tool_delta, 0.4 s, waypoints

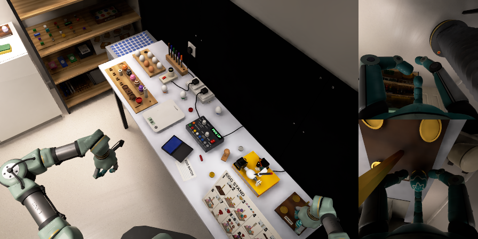R 557 1310 349, 0 100 0, 32 0 -95, 49, tips 0 -32 146, 28 16 146, -28 16 147. L -301 1095 518, 0 100 0, 98 0 -20, 10, tips 0 0 147, 16 -10 109, -16 -10 108. Base. Camera 1362, 0 81 58, 100 0 0

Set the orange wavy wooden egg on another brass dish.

R434435398500500500499t500500500i500500500m500500500 L500500500500500500501t500500500i500500500m500500500
